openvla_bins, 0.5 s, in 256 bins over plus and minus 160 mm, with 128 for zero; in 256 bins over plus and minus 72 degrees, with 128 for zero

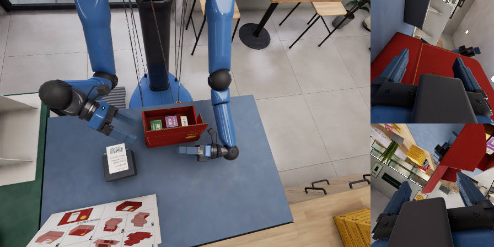R -175 22 565, 77 45 46, -20 -51 84, 94. L -21 114 735, -99 -5 -13, 14 -14 -98, 92. Base. Camera 843, 11 -31 -94

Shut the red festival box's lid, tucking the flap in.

197 119 139 128 128 129 255 116 117 133 128 128 129 249 128 128 128
